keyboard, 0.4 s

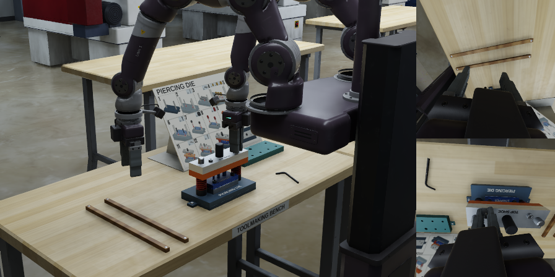R 84 592 1611, 0 100 0, -52 0 -86, 12. L -202 551 1361, -1 100 1, -41 -1 91, 70. Base. Camera 736, 0 33 94, 100 0 0

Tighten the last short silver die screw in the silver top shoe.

R> a1 s1 e5 x12
